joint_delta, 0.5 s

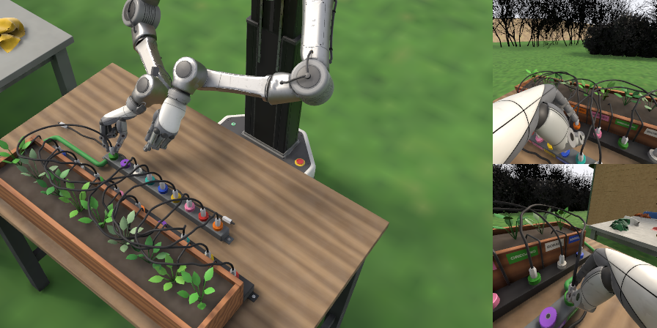R joints 35 14 -62 74 -12 -81 137, 693 -69 71, 45 21 -87, 50 -86 5, 0, tips 17 39 134, 17 62 135, 7 49 68, -11 47 60. L joints 49 42 -75 107 6 -76 138, 687 106 213, 38 -40 -83, -76 -64 -4, 11, tips 15 -31 134, 17 -71 135, 7 -47 80, -11 -44 71. Torso joints 866. Base. Camera 1334 932 1340, -52 -38 -77, -61 79 2

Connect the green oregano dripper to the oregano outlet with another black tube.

R501491486463481515513499t504532485i506468483m500500500r500500500 L501499500496502503499499t500500500i500499500m500500500r500500500 B500500500
